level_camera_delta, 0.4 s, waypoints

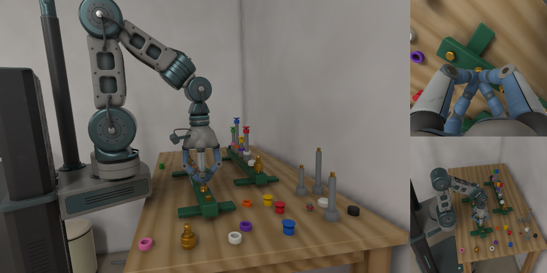R -20 231 662, 0 100 0, -1 0 100, 5, tips 0 -12 155, 13 0 155, 0 12 154, -11 0 155. Base. Camera 1150, -1 16 99, 100 6 0

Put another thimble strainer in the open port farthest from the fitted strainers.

R500512500500500500495t500524484i462500469m500463469r538500468 B500500500
